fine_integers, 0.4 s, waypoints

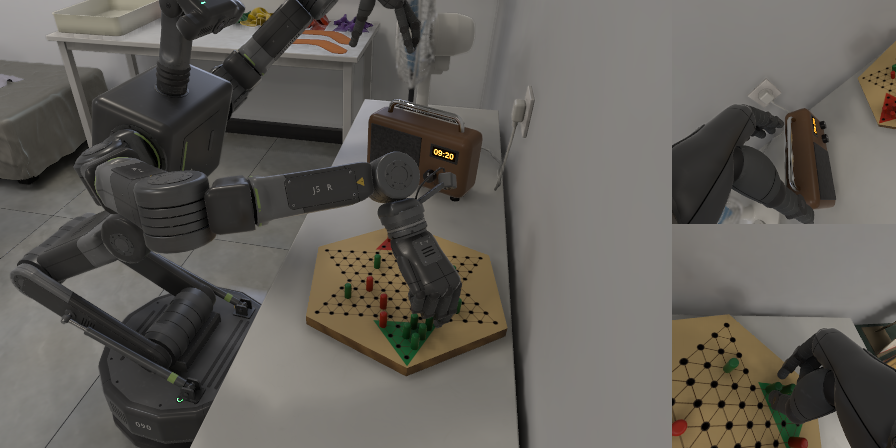R 705 -299 53, 0 0 -100, 76 -65 0, 8, tips 15 31 124, 16 63 126, 7 44 66, -10 42 58, -22 41 53. L 512 138 330, 0 0 -100, -100 0 0, 96, tips 15 12 123, 21 -106 124, 4 -106 125, -13 -107 122, -28 -104 102. Base. Camera 734 -895 625, -24 78 -57, 96 29 0
70467,-29881,5258,28475,13225,-31,768,1532,3087,12411,1550,6285,12569,671,4425,6574,-998,4184,5842,-2196,4062,5293,51216,13774,32997,22211,-22187,-30,9600,1506,1201,12308,2108,-10565,12424,399,-10618,12530,-1253,-10691,12154,-2813,-10436,10222,0,0,0

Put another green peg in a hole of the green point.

72561,-26962,7343,28477,13223,-22,850,1546,3060,12412,1550,6385,12569,572,4355,7289,-999,3947,6433,-2096,3962,5793,51182,13750,33017,22211,-22187,-33,9600,1506,1201,12308,2108,-10565,12424,399,-10618,12530,-1253,-10691,12154,-2813,-10437,10222,-17,3,1
